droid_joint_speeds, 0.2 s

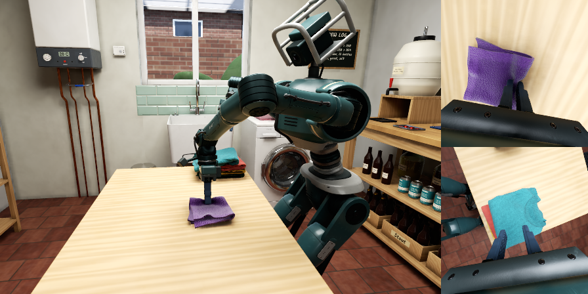R joints 112 80 -93 144 -79 78 -19, 312 -216 1010, 25 26 -93, 97 -12 22, 34. L joints 104 21 -126 100 94 -69 74, 436 131 830, 1 21 -98, -1 -98 -21, 9. Torso joints 356. Base. Camera 522 937 1230, -15 -95 -26, -99 15 1

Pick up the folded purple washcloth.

[0.00, 0.00, 0.00, 0.00, 0.00, 0.00, 0.00, 0.69, 0.12, 0.07, 0.07, 0.07, 0.08, -0.11, -0.04, 0.96, 0.001, 0.000, 0.000, 0.00]
